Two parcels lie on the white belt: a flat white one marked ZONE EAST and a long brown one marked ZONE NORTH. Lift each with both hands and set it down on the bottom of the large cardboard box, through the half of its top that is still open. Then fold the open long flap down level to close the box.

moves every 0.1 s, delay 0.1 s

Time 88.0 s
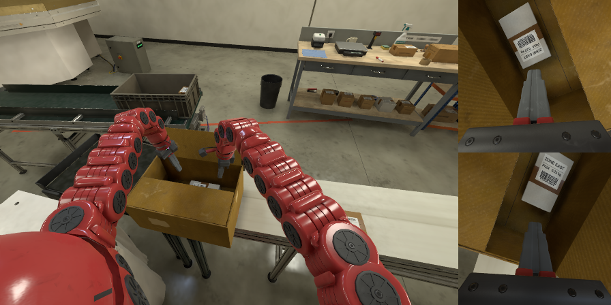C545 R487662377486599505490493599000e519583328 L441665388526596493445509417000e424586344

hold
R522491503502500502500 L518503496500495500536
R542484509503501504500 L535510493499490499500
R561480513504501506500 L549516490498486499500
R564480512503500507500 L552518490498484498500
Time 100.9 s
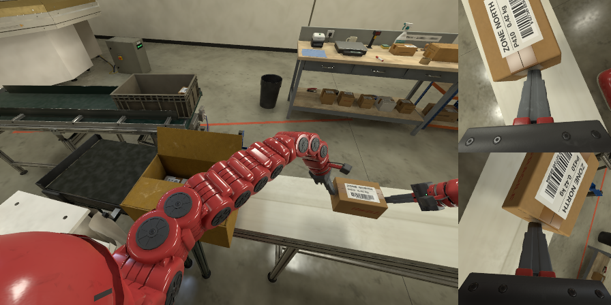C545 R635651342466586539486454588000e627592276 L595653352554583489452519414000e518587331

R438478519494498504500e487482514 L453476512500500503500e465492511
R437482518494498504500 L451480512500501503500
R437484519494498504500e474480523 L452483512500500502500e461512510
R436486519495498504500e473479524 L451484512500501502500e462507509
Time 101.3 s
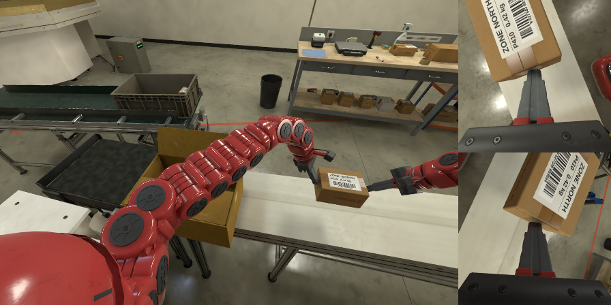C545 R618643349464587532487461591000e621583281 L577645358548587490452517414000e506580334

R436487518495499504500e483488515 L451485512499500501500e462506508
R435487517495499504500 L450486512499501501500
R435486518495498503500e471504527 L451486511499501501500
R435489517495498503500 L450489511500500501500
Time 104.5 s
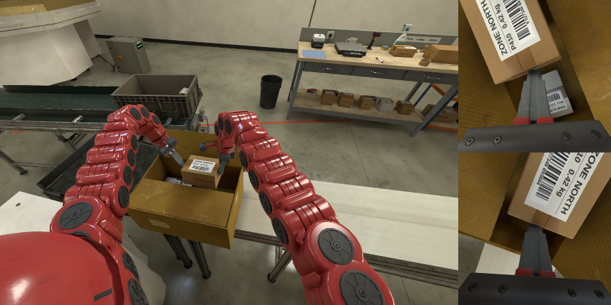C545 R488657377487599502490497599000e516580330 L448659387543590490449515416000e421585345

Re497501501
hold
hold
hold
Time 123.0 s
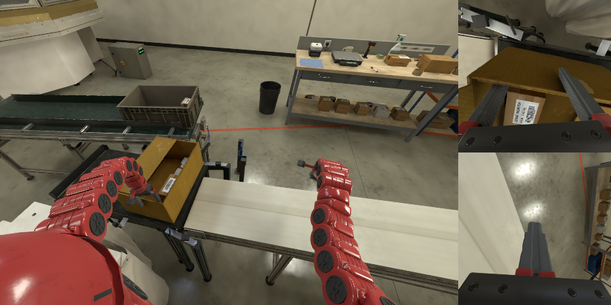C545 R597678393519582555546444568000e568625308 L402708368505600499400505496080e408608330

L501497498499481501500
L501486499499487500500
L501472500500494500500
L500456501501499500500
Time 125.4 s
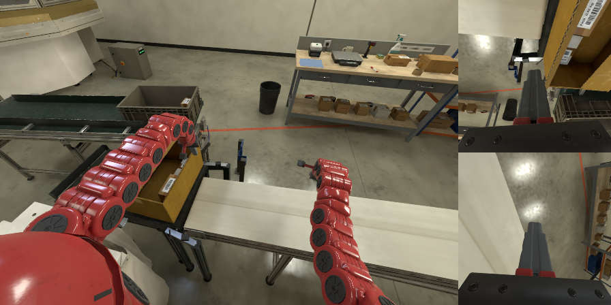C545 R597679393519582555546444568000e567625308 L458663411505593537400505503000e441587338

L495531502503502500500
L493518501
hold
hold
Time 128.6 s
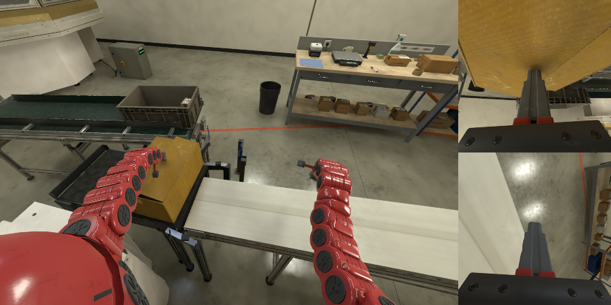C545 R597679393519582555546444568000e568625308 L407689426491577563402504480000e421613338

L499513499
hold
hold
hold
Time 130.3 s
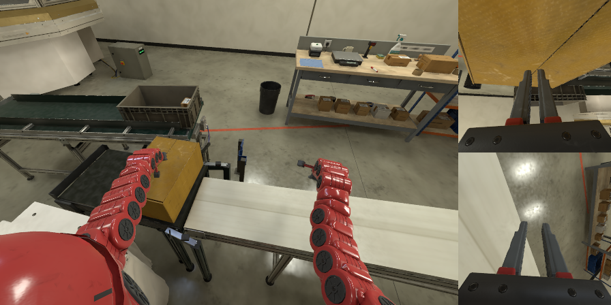C545 R597678393519582554546444569031e568625308 L409684425488576564402503478016e423618334

R501500499500500500540 L529453486491503500540
R501499499500500500528 L527458487491503500540
L523463489491503501528
L516476492493503500500
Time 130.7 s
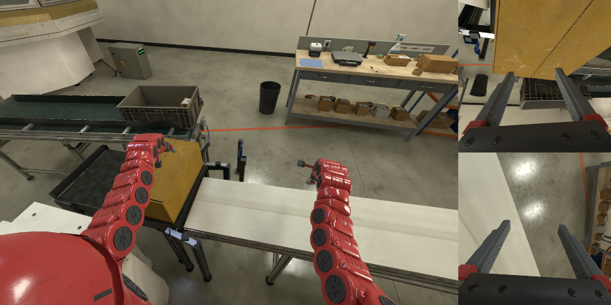C545 R597679393519582554546444569080e568625308 L417670422490581557402502481067e428611332

L508487496
hold
R500499499
L500498498
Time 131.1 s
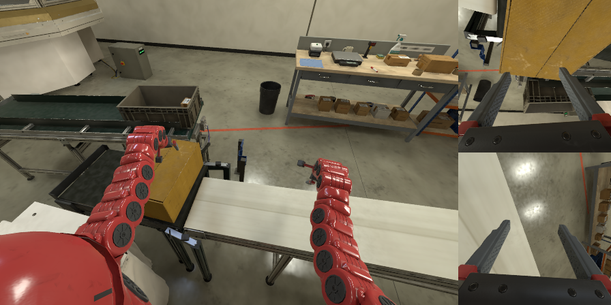C545 R597678393519582554546444569080e568625308 L421664420491585552401500483080e430605334

hold
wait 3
R501499499 L500499499
R502498498 L499499499
L499499499
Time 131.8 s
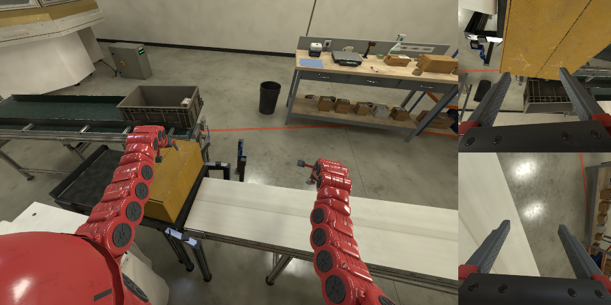C545 R597678393519582554546444569080e568625308 L421664420491585552401500483080e430605334

hold
hold
R500499499
hold
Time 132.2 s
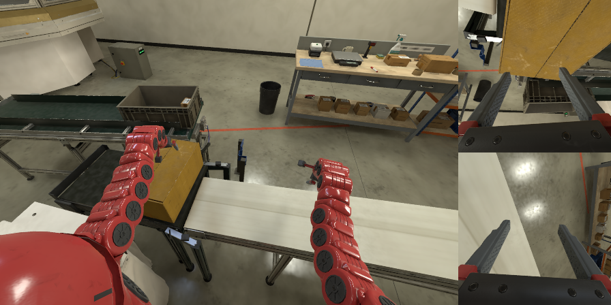C545 R598678393519582554546444569080e568625308 L421664420491585552401500483080e430605334

hold
hold
hold
hold
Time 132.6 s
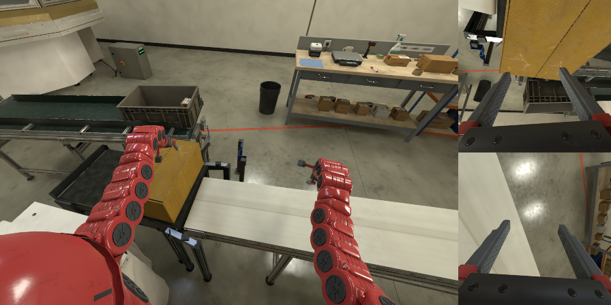C545 R598678393519582554546444569080e568625308 L421664420491585552401500483080e430605334

hold
hold
hold
hold
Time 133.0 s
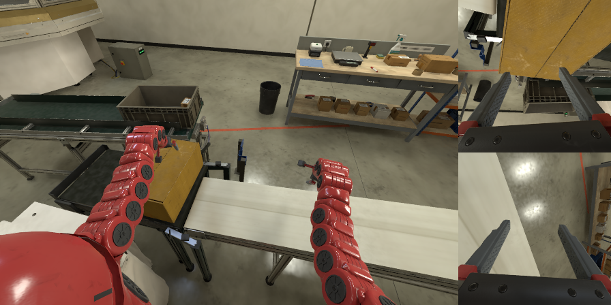C545 R598678393519582554546444569080e568625308 L421664420491585552401500483080e430605334

done
